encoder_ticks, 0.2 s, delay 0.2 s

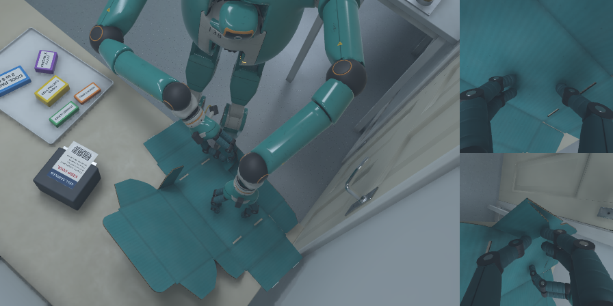R joints 59 29 -46 98 66 -58 -23, 483 92 905, 19 72 -67, 0 68 73, 13, tips 0 -16 146, 12 14 146, -12 14 146. L joints 104 38 -110 62 112 -57 -50, 620 150 871, 14 -2 -99, -2 100 -3, 58, tips 0 38 146, 12 -37 147, -12 -37 146. Torso joints 473. Base. Camera 1000 54 1963, -45 4 -89, -25 95 17
2723,2379,1521,3157,2800,1384,1788,13,0,-16,146,12,14,146,-12,14,146,3229,2478,796,2748,3317,1396,1484,58,0,38,146,12,-37,147,-12,-37,146,473,0,0,2048

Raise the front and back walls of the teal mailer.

2666,2427,1574,3233,2764,1363,1959,14,0,-15,146,12,16,147,-12,14,146,3218,2481,799,2747,3320,1407,1474,63,0,41,146,12,-40,147,-12,-37,146,472,0,0,2048
